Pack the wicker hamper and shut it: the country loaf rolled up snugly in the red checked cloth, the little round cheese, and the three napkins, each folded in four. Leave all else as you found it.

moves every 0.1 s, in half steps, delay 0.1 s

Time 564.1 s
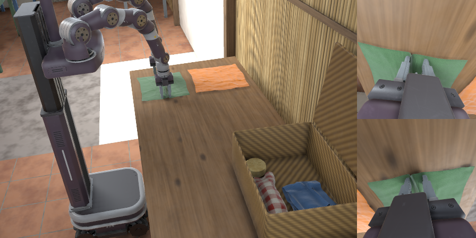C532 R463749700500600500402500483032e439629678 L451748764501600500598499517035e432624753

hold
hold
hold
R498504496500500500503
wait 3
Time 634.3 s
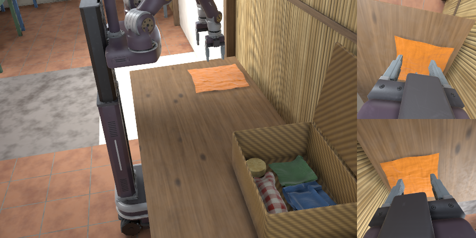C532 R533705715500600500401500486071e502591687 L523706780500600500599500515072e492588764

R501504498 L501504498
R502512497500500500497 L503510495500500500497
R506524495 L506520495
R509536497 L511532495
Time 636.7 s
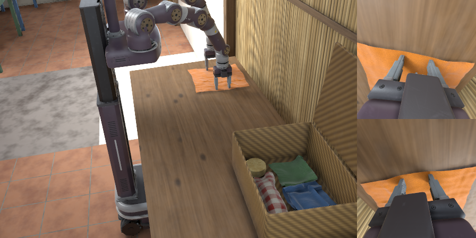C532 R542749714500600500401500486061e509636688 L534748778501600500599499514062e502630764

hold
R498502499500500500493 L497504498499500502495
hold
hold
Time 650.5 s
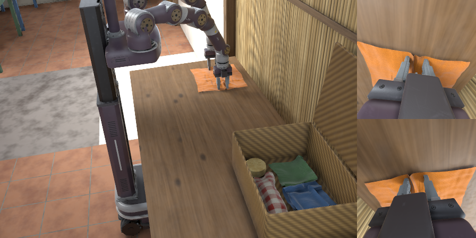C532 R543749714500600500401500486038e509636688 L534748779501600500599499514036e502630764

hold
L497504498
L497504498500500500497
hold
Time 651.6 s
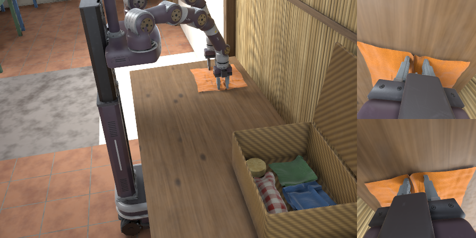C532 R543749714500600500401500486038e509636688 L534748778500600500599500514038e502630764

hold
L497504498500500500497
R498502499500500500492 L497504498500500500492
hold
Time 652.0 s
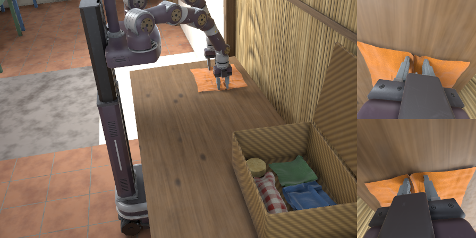C532 R543749714500600500401500486030e509636688 L534748779501600500599499514031e502630764

L497504498499500502497
R497502498500500500497
hold
hold
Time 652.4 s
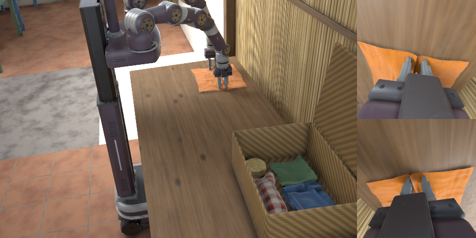C532 R543749714500600499401500486027e509636688 L534748779500600500599500514028e502630764

R497502498502500501494 L497504498500500500494
hold
R498502496500500500500 L495504497501500503497
hold
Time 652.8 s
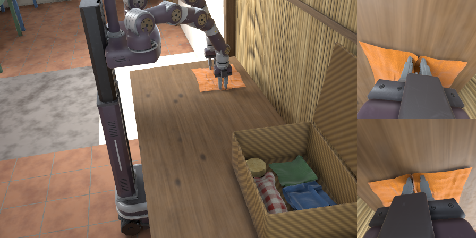C532 R543749714500600500401500486022e509636688 L534748778500600500599500514020e502630764

R497502498500500500492 L495504497500500500494
hold
R497502498500500500497 L494504498499500502497
hold
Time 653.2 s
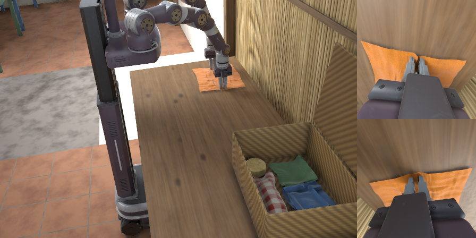C532 R543749715500600500401500486012e509636688 L534748778500600500599500514012e502630764

R498504496500500500494 L497504498500500500494
R498504496500500500494 L497504498500500500494
R496502495500500500495
hold
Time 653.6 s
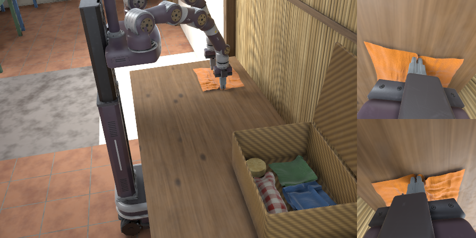C532 R543749715500600500401500486002e509636688 L534748778501600500599499514003e502630764

hold
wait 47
R496496495 L496496499
R496486495499500502500 L494488498
R497470498 L496472499501500503500
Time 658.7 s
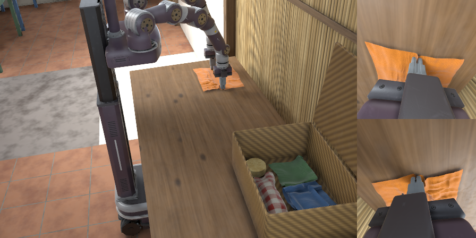C532 R543748714500600500401500486002e509634688 L534747778500600500599500514003e502629764

R495458497499500502500 L496458499
R493448495 L494448498
R493444495499500504500 L492444497501500503500
R493444495 L493444500
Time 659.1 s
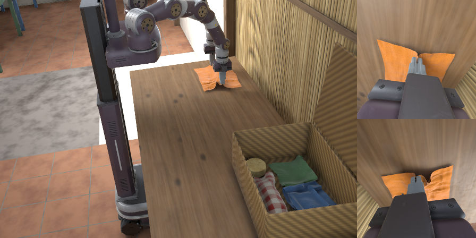C532 R542738714499600500401499486002e510624688 L533737778499600500599501514003e502619764

R493448495498500503500 L493446500499500504500
R492452497498500503500 L491450499
R490456498499500504500 L488452499499498504500
R483456496499498504500 L481454499499498504500
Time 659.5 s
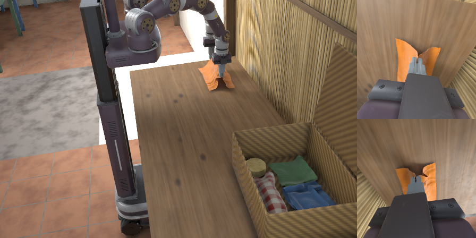C532 R541729714497600499401497486002e510616688 L532728778497600499599503514003e501612764

R477458494499498504500 L475454497501500506500
R469458493498500506500 L468454497501500506500
R463458494497500508500 L462456495500500507500
R460460494497498508500 L457456495500498507500
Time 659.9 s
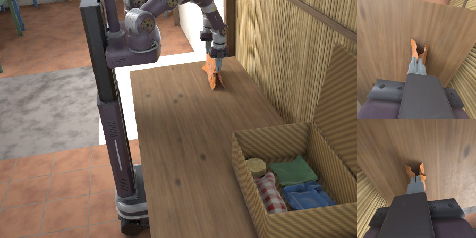C532 R535719714493600499401493486002e507604688 L525718777493600499599507514003e498600764

R457462492500498507500 L455458495500498507500
R455466491500500507500 L453464494499500509500
R454472493499500509500 L453468494499500509500
R456478494497500508500 L453474494500500507500
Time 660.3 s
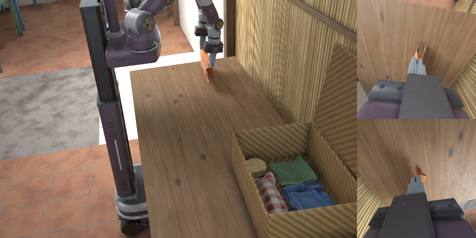C532 R526712713488599498402488485002e504596688 L516711776488599497598512515003e494592763

R456484494497498508500 L453482494500498507500
R454490493499498509500 L450488495499498509500
R450494492499500509500 L449490494500500510500
R447494492499500509500 L444492493500500510500
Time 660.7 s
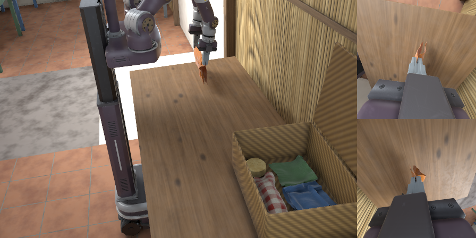C532 R516709712482598497403482485002e500592689 L506708775483598497597518515003e491588764

R444496490499500509500 L440492492499500509500
R439496490499500509500 L440492492499500509500
R436496490499498509500 L438494491500500510500
R442496492499498509500 L440494492500500510500
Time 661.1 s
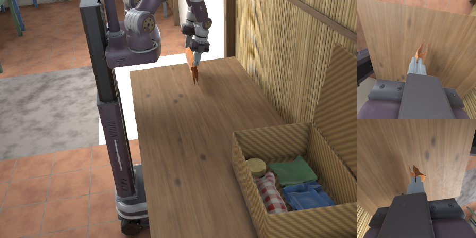C532 R504708710477597496404476484002e496589690 L493707774476597496596524516003e488586765

R445496491499500509500 L444494493499500509500
R452498491499500509500 L453494494500500507500
R459498493500500507500 L457496495500500507500
R470498494501500506500 L469496496501500506500
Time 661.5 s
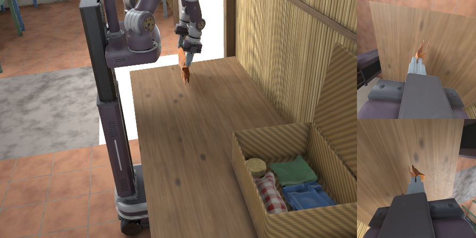C532 R494708709471596495406471485002e493588691 L483707773471596495594529515003e485585766

R480498494499500504500 L481496496
L490498498
R495500497
hold
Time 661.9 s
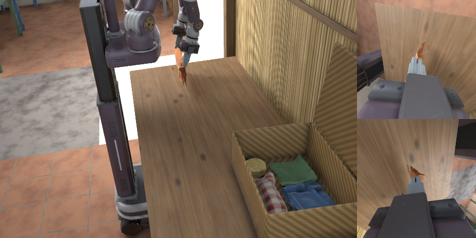C532 R491708708470595495406469485002e492588691 L481707772470595495594530516003e485584766

R498500499
hold
B500498500
B500493500
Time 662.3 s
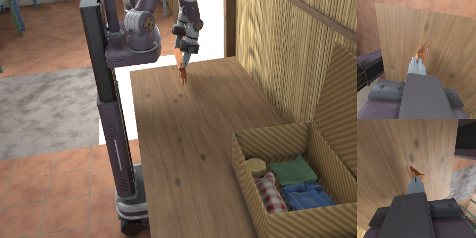C532 R491708709470595495406469485002e492588691 L481707772470595495594530516003e485584766

B500486500
L499496494 B500477500
B500469500
L500496493502500501500 B500462500
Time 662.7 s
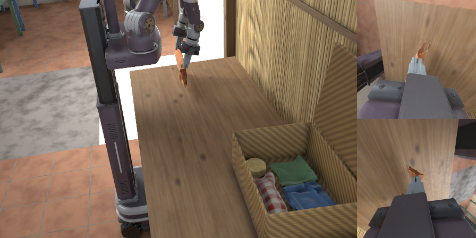C532 R492708702470595495406469485002e493588686 L482707765470595494594530516003e486584760

B500456500
L498498499 B500450500
B500445500
B500440501
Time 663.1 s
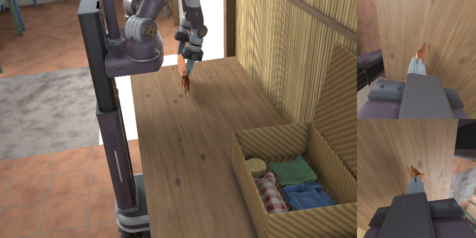C532 R496708682470595495406469485002e496588667 L485707745469595495594531516003e489584742

B500436501
B499433500
B499429500
B500428500
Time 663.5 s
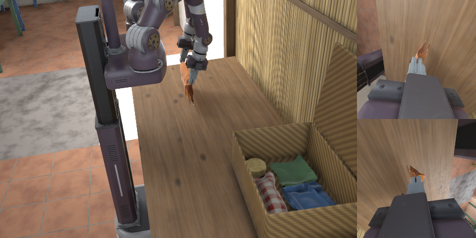C532 R500708650470595495406469485002e502588633 L490707714470595495594531516003e494584707

B500428500
B500429500
B500430501
B500431500
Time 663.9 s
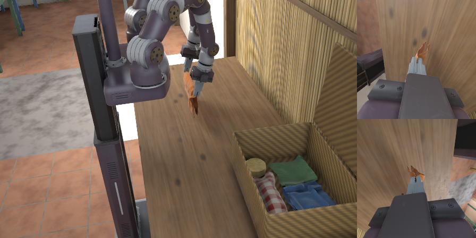C532 R505708623470595495406469484002e505588610 L494707687469595495594531516003e498584685

B500433500
B500438500
B500443500
B500448500
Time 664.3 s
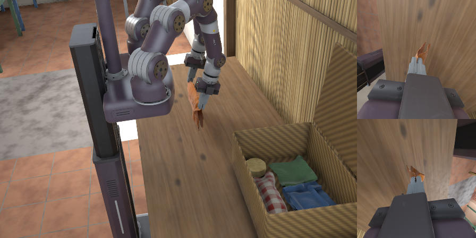C532 R510708592470595495406469484002e511588576 L499706656469595495594531516003e503584650

B500453501
B500459501
B499466500
B499473500
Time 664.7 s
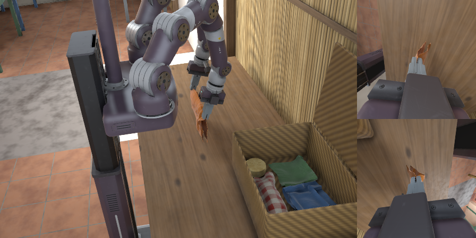C532 R513708575470595495406469484002e514588558 L502707638469595495594531516003e506584632

B500481500
B500489500
hold
hold
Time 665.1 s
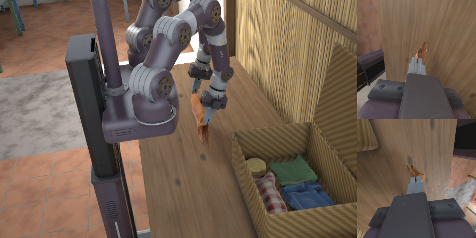C532 R514708569470595495406469484002e515588552 L503707632469595495594531516003e507584627

hold
hold
hold
hold
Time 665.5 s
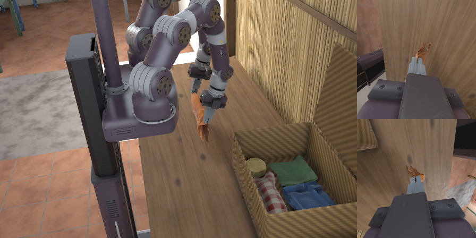C532 R513708570470595495406469484002e514588553 L502707633470595495594531516003e507584627

hold
hold
L498498499
hold
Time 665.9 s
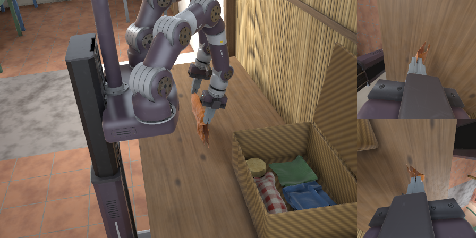C532 R513708570470595495406469484002e515588553 L503707633470595495594531516003e507584627

hold
hold
hold
R498504496 L497504498
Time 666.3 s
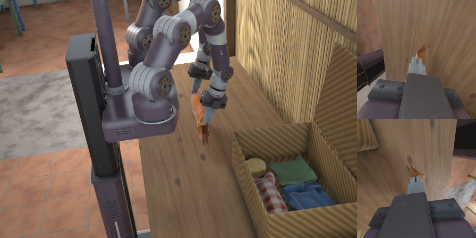C532 R513708569470595495406469484002e515588552 L503707633470595495594531516003e507584627

R495510494 L495510497
R491520492 L495518494
R490526490500502500500 L493524493500502500500
R490528490 L493528493
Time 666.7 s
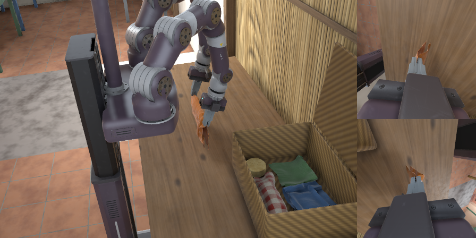C532 R512712569469595495406469485002e515591553 L502711632469595495594531515003e508588628

R491528492 L495528494
R499526494 L498524496
R505522496 L504520498
R513520499 L514518500
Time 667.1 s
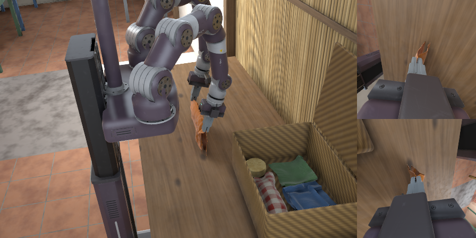C532 R512718568469595495406469485002e516596555 L502716631469595495594531515003e510593628

R520518499 L520518502
R526516501 L527516504
R530518502 L529516503
R528518502 L527516504
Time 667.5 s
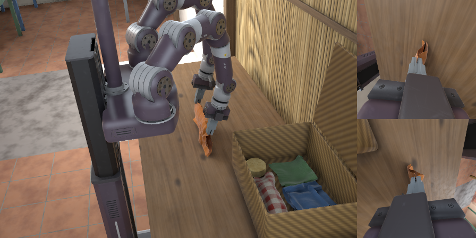C532 R517721569469595495406469485002e519600554 L507720632469595495594531515003e512597628

R523518502 L525516503
R523518502 L520518502
R522518500499500497500 L520518502501500498500
R522518500 L522518503
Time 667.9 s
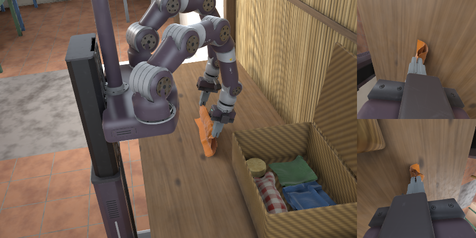C532 R522726569469595495406469485002e522605554 L512724633469595495594531515003e515602628

R523518502 L522518503502500497500
R524520500501500498500 L520518502
R523520499 L522518500
R522518500 L520518502
